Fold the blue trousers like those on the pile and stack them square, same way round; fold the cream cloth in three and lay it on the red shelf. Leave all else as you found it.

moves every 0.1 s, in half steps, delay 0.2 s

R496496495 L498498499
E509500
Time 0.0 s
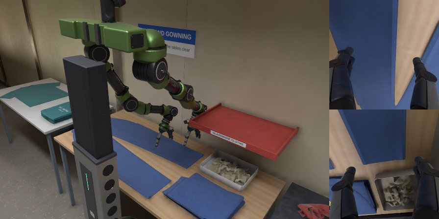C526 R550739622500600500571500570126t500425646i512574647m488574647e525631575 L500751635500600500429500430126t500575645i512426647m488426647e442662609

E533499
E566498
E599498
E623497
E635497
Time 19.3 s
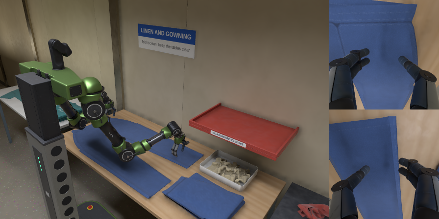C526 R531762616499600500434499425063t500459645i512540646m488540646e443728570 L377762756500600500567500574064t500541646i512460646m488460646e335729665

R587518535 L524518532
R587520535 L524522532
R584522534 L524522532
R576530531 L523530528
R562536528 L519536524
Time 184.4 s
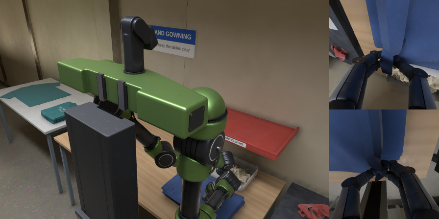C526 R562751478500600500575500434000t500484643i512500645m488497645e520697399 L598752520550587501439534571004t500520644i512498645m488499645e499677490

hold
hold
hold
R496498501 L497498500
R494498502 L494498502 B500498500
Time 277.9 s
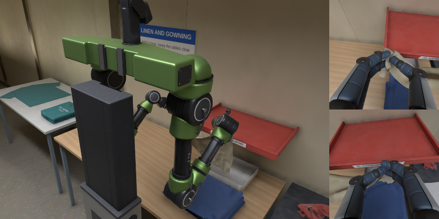C526 R580662530554557562575500434000t500499640i512502643m488506645e509682438 L523662579554557562575501434000t500520643i512505644m488505644e426682511

B491562500
B491565500
B490567500
B490569500
B490570499
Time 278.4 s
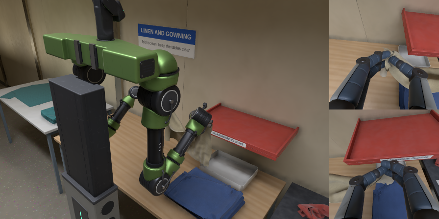C526 R552662547554557562575500434000t500499640i512502643m488506645e480682457 L496662597554557562575501434000t500520643i512505644m488505644e397682530

B490570499
B490570500
B490569500
B490568500
B490566500
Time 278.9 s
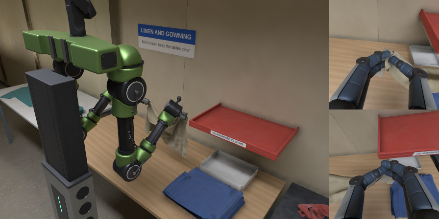C526 R520662568554557562575500434000t500499640i512502643m488506645e449682478 L464662618554557562575501434000t500520643i512505644m488505644e366682551

B491563500
B491559499
B492555499
B492551500
B493546500
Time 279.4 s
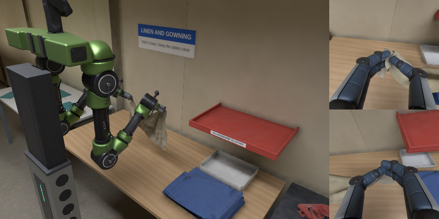C526 R491662587554557562575500434000t500499640i512502643m488506645e421682496 L435662636554557561575500434000t500520643i512505644m488505644e338682569

B494540500
B495534500
B496529500
B497523500
B498516500
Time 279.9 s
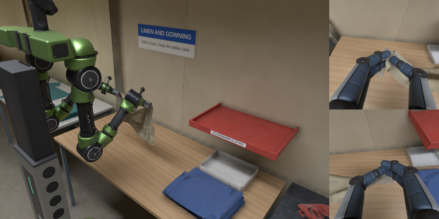C526 R473662599554557562575500434000t500499640i512502643m488506645e403682507 L416662649554557562575500434000t500520643i512505644m488505644e321682580

B499508500
hold
hold
hold
hold
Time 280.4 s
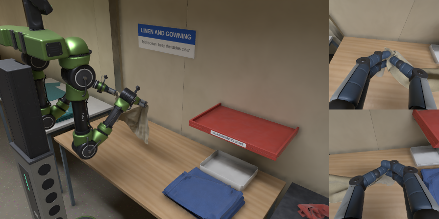C526 R468662602554557562575500434000t500499640i512502643m488506645e400682510 L412662652554557562575500434000t500520643i512505644m488505644e317682583

hold
hold
hold
hold
hold
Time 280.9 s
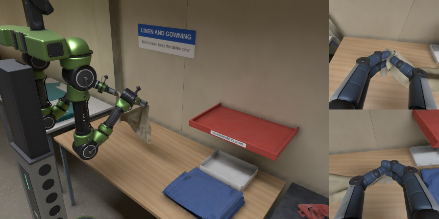C526 R468662602554557562575500434000t500499640i512502643m488506645e400682510 L412662652554557562575500434000t500520643i512505644m488505644e317682583

hold
hold
hold
hold
hold
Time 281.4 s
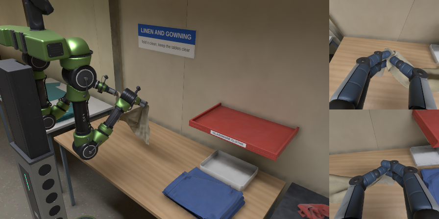C526 R468662602554557562575500434000t500499640i512502643m488506645e400682510 L412662651554557562575501434000t500520643i512505644m488505644e317682583

R499502498 L499502498
R499514498e500516500 L499514498e500516500
R499532498e500534500 L499532498e500534500
R499550498e499548498 L499550498e499548498
R499560498e496552495 L499560498e496552495
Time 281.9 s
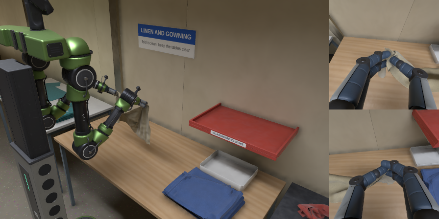C526 R468664602554557562575500434000t500499640i512502643m488506645e399684509 L412664652554557562575501434000t500520643i512505644m488505644e317684583

R499562498e495552494 L499562498e495552494
R497556497e497552497 L497556497e497552497
R497552497e499554498 L497552497e499554498
R499550498e501554502 L497550497e501554502
R499550498e503554503 L499550498e501554502
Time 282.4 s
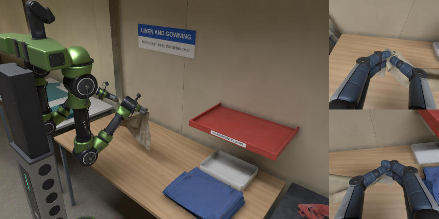C526 R468676602554557562575500434000t500499640i512502643m488506645e399694509 L412676652554557562575500434000t500520643i512505644m488505644e316694582

R499542498e508554506 L499542498e508554506
R499526498e508542506 L499526498e509542508
hold
hold
hold
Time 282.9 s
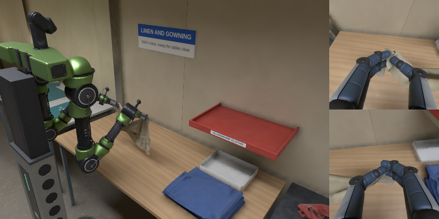C526 R468685602554557562575500434000t500499640i512502643m488506645e400704510 L412685652554557562575501434000t500520643i512505644m488505644e317704583

hold
hold
hold
hold
hold
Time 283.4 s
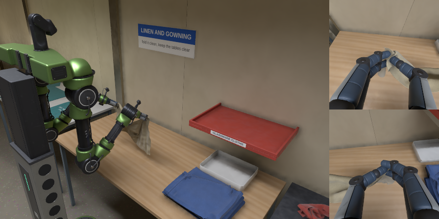C526 R468685602554557562575500434000t500499640i512502643m488506645e400704510 L412685651554557562575501434000t500520643i512505644m488505644e317704583

hold
hold
hold
hold
hold
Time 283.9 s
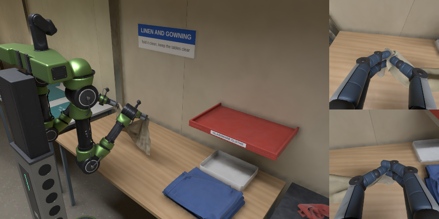C526 R468685602554557562575500434000t500499640i512502643m488506645e400704510 L412685651554557562575501434000t500520643i512505644m488505644e317704583

hold
hold
R504500505 L501500507
R512502511 L506502516
R523504520 L514506528
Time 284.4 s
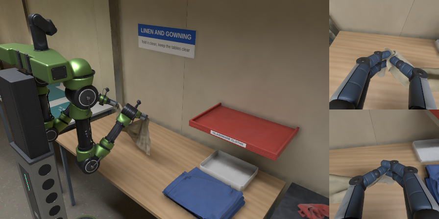C526 R469685602554557562575500434000t500499640i512502643m488506645e400704510 L412685652554557562575501434000t500520643i512505644m488505644e317704583

R531508526 L519508537
R539508532 L523508547
R543510537 L524510551
R544510538 L526510554
R546510540 L526512554
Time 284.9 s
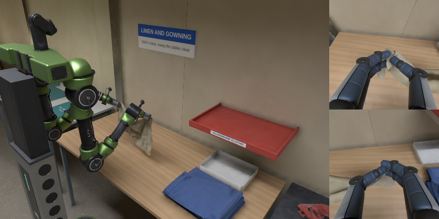C526 R475687608554557562575500434000t500499640i512502643m488506645e406704515 L416687660554557561575500434000t500520643i512505644m488505644e323704588

R547510538 L526512554
R547512538 L526510554
R547512538 L528510556500498500500
R546510540500498500500 L528510556
R547510541 L528510556
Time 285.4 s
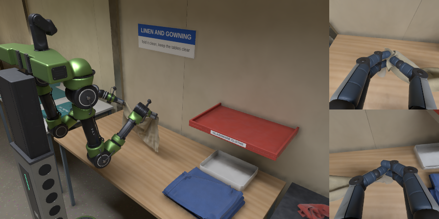C526 R486689617554557562575500434000t500499640i512502643m488506645e414703522 L422689672554558562575501434000t500520643i512505644m488505644e329704595

R547510541 L528510556
R546510540 L528512556
R544510538 L526512554
R543510537 L524510551
R540510534 L521508545
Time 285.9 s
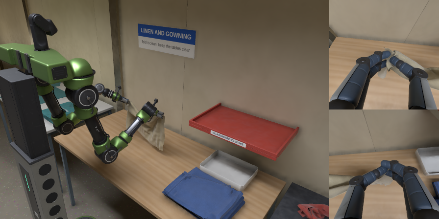C526 R496692625553557562576500435000t500499640i512502643m488506645e422701529 L429692684553558562575501434000t500520643i512505644m488505644e336702604

R532506528 L517506538
R523504520 L512504529
R512502511 L506504516
R505500503 L502500506
hold
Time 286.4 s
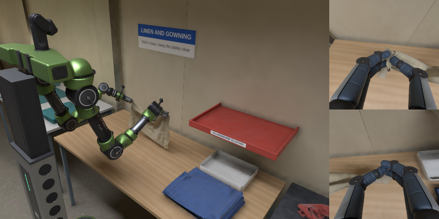C526 R503694631553557562576500435000t500499640i512502643m488506645e427699534 L433694691553558562575500434000t500520643i512505644m488505644e340700609

hold
L499498498
hold
hold
hold
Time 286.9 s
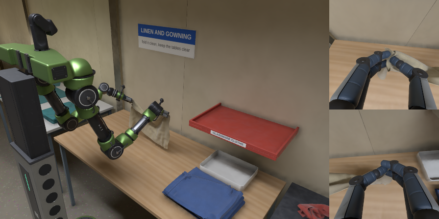C526 R503694631553557562576500435000t500499640i512502643m488506645e427699534 L433694692553558562575501434000t500520643i512505644m488505644e340700609

hold
hold
hold
hold
hold
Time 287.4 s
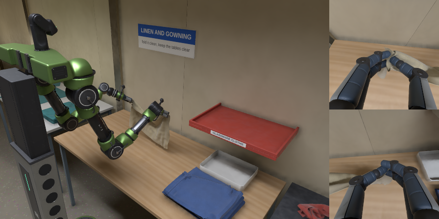C526 R503694631553557562576500435000t500499640i512502643m488506645e427699534 L433694692553558562575501434000t500520643i512505644m488505644e340700609

hold
hold
hold
hold
hold
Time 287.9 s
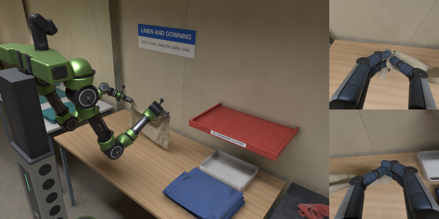C526 R503694631553557562576500435000t500499640i512502643m488506645e427699534 L433694692553558562575501434000t500520643i512505644m488505644e340700609

hold
hold
hold
hold
hold
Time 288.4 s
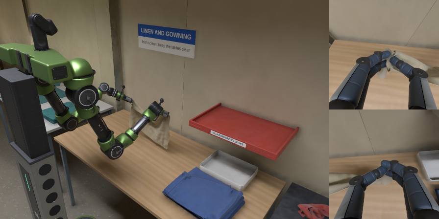C526 R503694631553557562576500435000t500499640i512502643m488506645e427699534 L433694692553558562575501434000t500520643i512505644m488505644e340700609

hold
hold
hold
hold
hold
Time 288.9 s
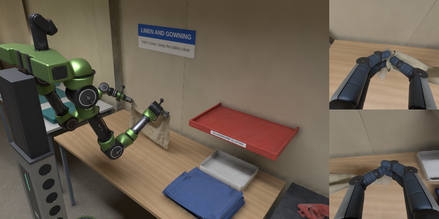C526 R503694631553557562576500435000t500499640i512502643m488506645e427699534 L433694692553558562575501434000t500520643i512505644m488505644e340700609

hold
hold
hold
hold
hold
hold
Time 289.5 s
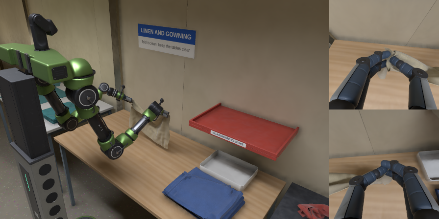C526 R503694631553557562576500435000t500499640i512502643m488506645e427699534 L433694692553558562575501434000t500520643i512505644m488505644e340700609

hold
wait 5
R499504498 L497506500
R499512498498500501500 L496516501499498498500
R497524497 L493528504497498500500
R496534495497500503500 L491538505
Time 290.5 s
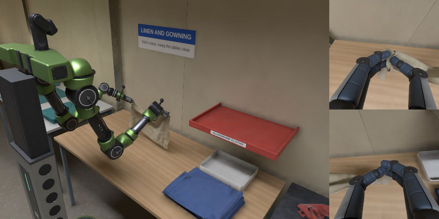C526 R503695631553558562576500435000t500499640i512502643m488506645e427699534 L433695692553558562576500435000t500520643i512505644m488505644e340700609

R496542493497500503500 L490546504497500503500
R496548493495500504500 L490554504497500503500
R495552491495500504500 L490556504495500504500
R492554488495500504500 L490560501495500504500
R490554485494500505500 L489558496494500505500
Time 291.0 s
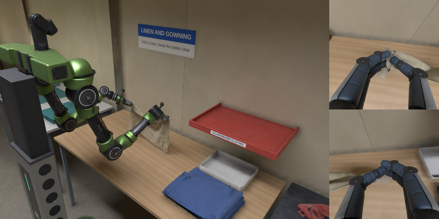C526 R502704630552560560576500435000t500499640i512502643m488506645e425700532 L431705693552560561576500435000t500520643i512505644m488505644e338701607

R486554481493500504500 L488556489492500507500
R480552477492500507500 L483552483492500507500
R476550473492500507500 L480548477492500507500
R474546470492500507500 L475544474494500505500
R471544467492500507500 L472542471494500505500
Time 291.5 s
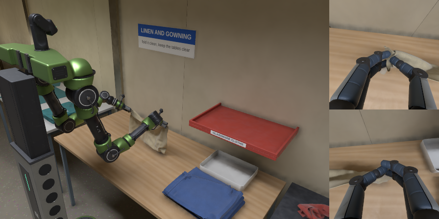C526 R500715627550565557576500435000t500499640i512502643m488506645e422701529 L428717691550565558576500435000t500520643i512505644m488505644e335702604

R471540467494500505500 L469540468493500504500
R470540465494500505500 L468538467491500505500
R470538465494500505500 L468536467492500507500
R468540464492500507500 L468536467492500507500
R470538463492500507500 L470536465494500505500
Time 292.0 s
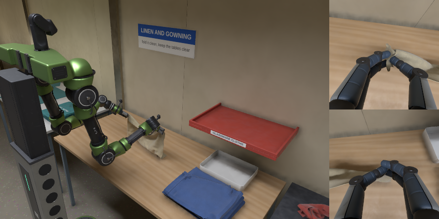C526 R494724620547570554576500435000t500499640i512502643m488506645e416703523 L422725685547570554576499435000t500520643i512505644m488505644e331703599

R470538463491500505500 L470536465494500505500
R470538463493500504500 L470536465494500505500
R468540464494500505500 L469538468492500507500
R470540465492500507500 L469538468492500507500
R470540465492500507500 L471538470492500507500
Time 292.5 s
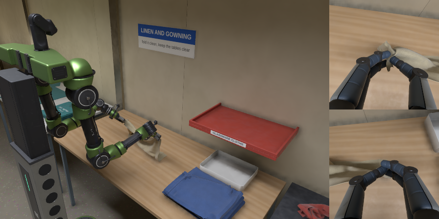C526 R487733612544574550576500435000t500499640i512502643m488506645e410704518 L416733678544574551576500435000t500520643i512505644m488505644e326704593

R470540465492500507500 L471538467492500507500
R468540464492500507500 L471538467492500507500
R468538464492500507500 L471538467492500507500
R467538462492500507500 L470538465494500505500
R468538464492500507500 L470536465494500505500
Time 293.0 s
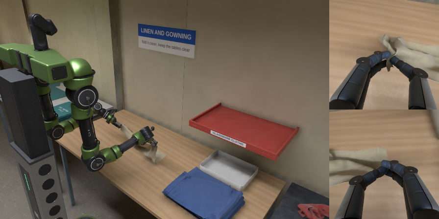C526 R481741605540579546576500435000t500499640i512502643m488506645e405704514 L410742672540579547576500435000t500520643i512505644m488505644e322704588

R468538464492500507500 L471536464492500507500
R470536463494500505500 L471534464492500507500
R468536461494500505500 L471536464492500507500
R468538461492500507500 L468536464492500507500
R467536462492500507500 L468534464492500507500
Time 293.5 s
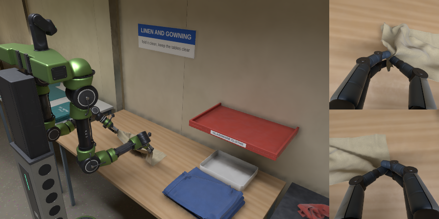C526 R475750598537583542576500435000t500498640i512501643m488506645e399704510 L404750664537583543576500435000t500520643i512505644m488505644e318704583

R467534462492500507500 L467534462492500507500
R466534461492500507500 L470534463494500505500
R466534461492500507500 L467534462494500505500
R466534461492500507500 L467532462492500507500
R466534458492500507500t500515491 L467532462492500507500
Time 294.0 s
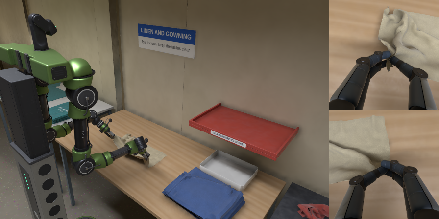C526 R468757590533587538576500435000t500499640i512501643m488506645e394704506 L398757657533586538576500435000t500520643i512505644m488505644e314704578

R466532458493500504500 L468530461492500507500
R463532458492500507500 L467532460492500507500
R464530459492500507500 L466530458492500507500
R464528459492500507500 L464530459492500507500
R464528459492500507500 L464528459492500507500
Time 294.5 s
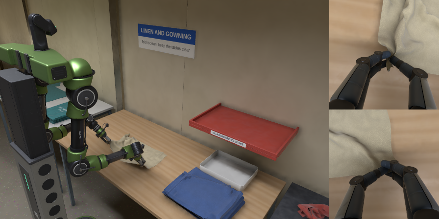C526 R461764582529590533576500434000t500500639i512501643m488506645e388702502 L391764649529590534576500435000t500520643i512505644m488505644e311703573

R464528457492500507500 L464528459492500507500
R466528458492500507500 L464528459492500507500
R467526460491500505500 L467526460492500507500
R470522465493500504500 L470522463494500505500
R475516471494500505500 L475516471495500504500
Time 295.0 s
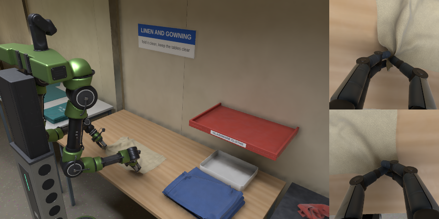C526 R453770573524593528576500434000t500500639i512501643m488506645e382701499 L384770641525593529576500435000t500520643i512505644m488505644e307701567

R480512477 L480512477497500503500
R488508486 L488508486497500503500
R493504492 L493504492
hold
hold
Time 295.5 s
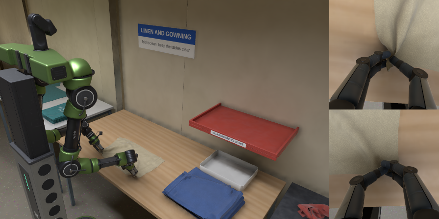C526 R450773569522594526576500434000t500500639i512501643m488506645e380700498 L380773636522594526576500435000t500520643i512505644m488505644e305700564

hold
hold
hold
L502498499
hold
hold
L500500500
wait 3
Lt500495499i500501499m500501499
Lt500502500i500486502m500486502
Lt500510502i500469503m500469503
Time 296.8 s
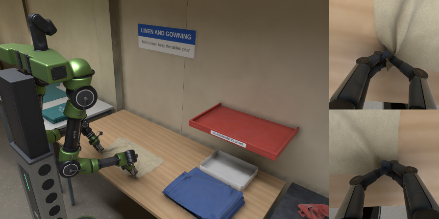C526 R449773569522594526576500434000t500500639i512501643m488506645e380700498 L380773636522594526576500435000t500520644i512505644m488505644e306701565

Lt500513502i500466502m500466502
Li500475501
hold
Lt500502500
hold
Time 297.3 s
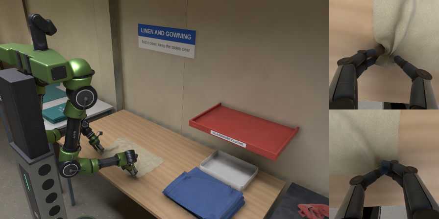C526 R449773569522594526576500434000t500500639i512501643m488506645e380700498 L380773636522594526576500435044t500532645i512470647m488470647e306701565

Lt500501500
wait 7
L499494498
L499488498498500501500
L496482498495500504500
L495476497494500505500
L493470498492500507500
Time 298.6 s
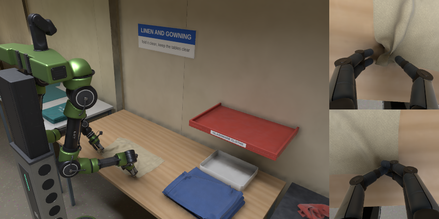C526 R449773569522594526576500434000t500500639i512501643m488506645e380700498 L380772636522594525576500435047t500533645i512469647m488468647e306701565

L490468498491500508500
L487468501489500509500
L486472502489500509500
L489478502491500508500
L490482501492500507500
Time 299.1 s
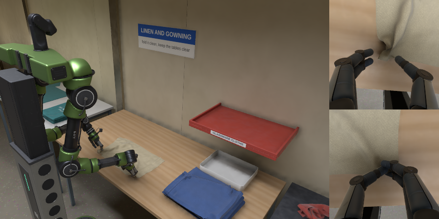C526 R449773569522594526576500434000t500500639i512501643m488506645e380700498 L378766636516597519576500435047t500533645i512469647m488468647e307701566

hold
hold
hold
hold
L500502500498500501500t500495500i500505500m500505500
L498506501497500503500
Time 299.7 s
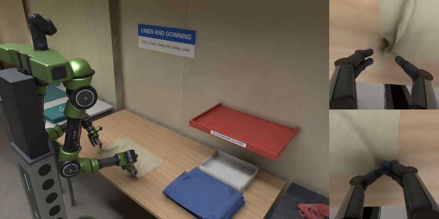C526 R449773569522594526576500434000t500500639i512501643m488506645e380700498 L376763636513598516576500435047t500533645i512469647m488468647e308701567

L498512504495500504500t500495500i500505500m500505500
L497518505492500507500t500495500i500506500m500505500
L495522507490500506500t500495500i500505500m500505500
L495526507488500508500t500497499i500503499m500502499
L495528504489500509500t500489497i500509498m500509498
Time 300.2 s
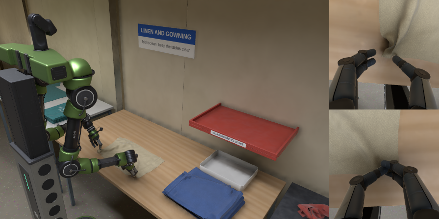C526 R449773569522594526576500434000t500500639i512501643m488506645e380700498 L376766637510599512576500435032t500525645i512476647m488476647e310702570

L498528501489500509500t500497499i500503499m500503499
L500526500491500508500t500492498i500507499m500507499
L500524500492500507500t500504502i500497501m500497501
L500520500494500505500i500496501
L499514498495500504500
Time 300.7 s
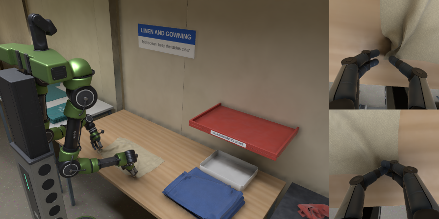C526 R450773569522594526576500434000t500500639i512501643m488506645e380700498 L376772637505600505576500435018t500518644i512483646m488482645e313703575

L499508498
hold
Lt500501500
hold
hold
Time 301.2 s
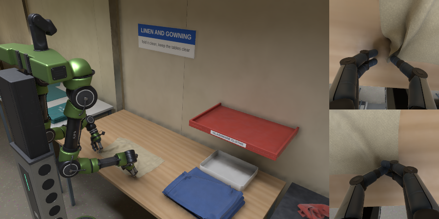C526 R450773569522594526576500434000t500500639i512501643m488506645e380700498 L376774637503600503576500435028t500523645i512478646m488478646e314704576

L500500500
L500502500
hold
L499502498
L499502498
L499502498
L500504500
L500504500
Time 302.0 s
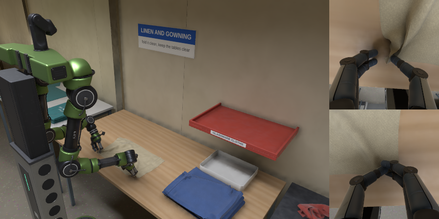C526 R450773569522594526576500434000t500500639i512501643m488506645e380700498 L376775637503600503576500435028t500523645i512478646m488478646e314704576

L500504500
L499504498
hold
L499504498
hold
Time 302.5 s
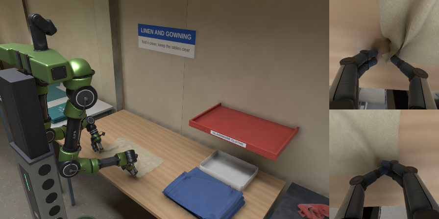C526 R450773569522594526576500434000t500500639i512501643m488506645e380700498 L376776637503600503576500435027t500523645i512478646m488478646e314704576

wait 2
Lt500496500i500505500m500504500
hold
Lt500496500m500504500
Lt500496500i500505500m500504500
Lt500496500i500505500m500504500
Lt500496500m500504500
